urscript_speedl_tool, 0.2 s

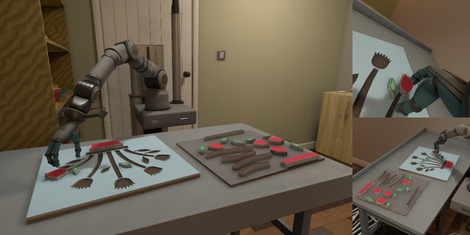R -333 275 614, 0 100 0, -48 0 -88, 58, tips 13 4 105, 17 74 105, 3 75 106. Base. Camera 329, 0 24 97, 100 2 0

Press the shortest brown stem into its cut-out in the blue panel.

speedl(in_tool([-0.001, 0.000, -0.003, 0.00, 0.00, 0.00]), a=5)
rq_move(72)
set_thumb([0.000, 0.000, 0.000])
set_index([0.000, 0.000, 0.000])
set_middle([0.001, -0.005, -0.005])
set_base([0.000, 0.000, 0.00])
